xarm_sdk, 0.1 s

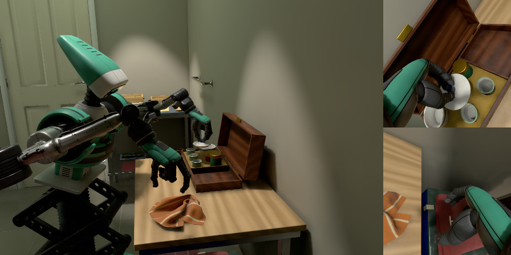R 476 -393 173, -1 0 -100, 97 -24 -1, 70, tips 15 4 124, 24 90 125, 7 89 126, -10 40 66, -21 39 59. L 516 202 133, 1 -1 -100, -98 22 -1, 8, tips 15 -35 124, 25 -59 126, 6 -57 125, -10 -43 56, -22 -42 51. Base. Camera 642 -1217 547, -12 96 -24, 99 11 -3
right.set_servo_cartesian([475.8, -392.5, 172.7, -179.6, 0.2, 76.0])
right.set_gripper_position(623)
right.move_thumb(14.8, 4.0, 124.5)
right.move_index(24.0, 89.5, 125.4)
right.move_middle(6.5, 89.3, 125.7)
right.move_ring(-9.8, 40.4, 66.0)
right.move_little(-21.3, 39.2, 59.2)
left.set_servo_cartesian([516.0, 201.9, 133.3, -179.6, -0.6, -102.8])
left.set_gripper_position(75)
left.move_thumb(14.6, -34.8, 124.5)
left.move_index(24.9, -58.9, 126.0)
left.move_middle(6.0, -57.5, 124.8)
left.move_ring(-10.1, -43.1, 55.8)
left.move_little(-22.1, -41.9, 50.9)
base.move(0.0, 0.0, 0.0)

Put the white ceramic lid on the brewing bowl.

right.set_servo_cartesian([475.7, -392.6, 172.8, -179.6, 0.2, 76.0])
right.set_gripper_position(626)
right.move_thumb(14.8, 4.1, 124.5)
right.move_index(24.0, 89.7, 125.3)
right.move_middle(6.5, 89.4, 125.7)
right.move_ring(-9.8, 40.3, 65.8)
right.move_little(-21.1, 39.3, 58.8)
left.set_servo_cartesian([522.6, 239.1, 132.9, -179.9, -0.1, -93.7])
left.set_gripper_position(0)
left.move_thumb(16.8, -49.7, 119.4)
left.move_index(22.4, -48.6, 122.2)
left.move_middle(5.9, -52.5, 122.2)
left.move_ring(-10.3, -42.4, 55.9)
left.move_little(-21.3, -41.1, 50.8)
base.move(0.0, 0.1, 0.0)
